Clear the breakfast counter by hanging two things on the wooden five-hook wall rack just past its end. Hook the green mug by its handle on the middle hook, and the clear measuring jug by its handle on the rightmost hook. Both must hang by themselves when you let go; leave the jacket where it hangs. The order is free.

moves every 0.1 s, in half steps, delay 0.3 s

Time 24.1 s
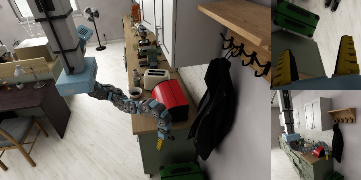C538 R523758416500599484426489433092e479707460

hold
R500498500
R500492500e500492500
R500484500e500484500
R500476500e500476500
R500468500e500468500
R500462500e500462500
R500456500e500458500
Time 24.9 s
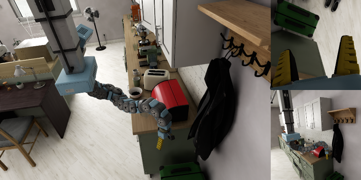C538 R523756416500599484426489433092e479706460

R500452500e500456500
R500456500e500458500
R500460502e500460500
R500460500e500460500
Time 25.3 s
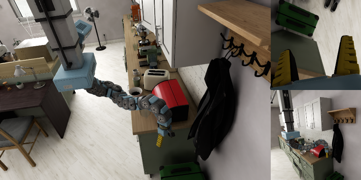C538 R523748416500599484426489433092e480697460

R500460500e500460500
R500460500e500460500
R500462500e500460500
R500460500e500460500
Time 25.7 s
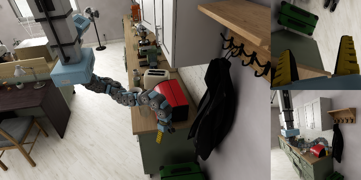C538 R523738416500599484426489433092e480688460

R500460500e500460500
R500460500e500460500
R500460500e500460500
R500462500e500462500
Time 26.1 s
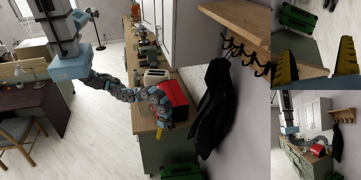C538 R523729416499599484426489433092e480679460

R500464500e500462500
R500460500e500460500
R500460500e500460500
R500458500e500458500
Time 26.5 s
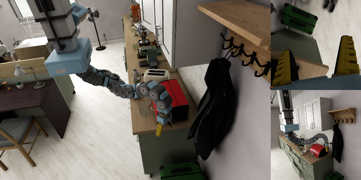C538 R523720416500599484426489433092e480670460

R500458500e500458500
R500460500e500460500
R500462500e500462500
R500460500e500460500
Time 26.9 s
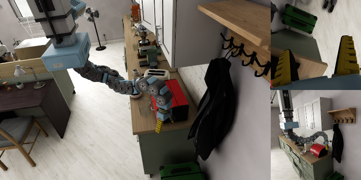C538 R523711416499599484426489433092e480661460

R500460500e500460500
R500460500e500460500
R500462500e500462500
R500464500e500462500
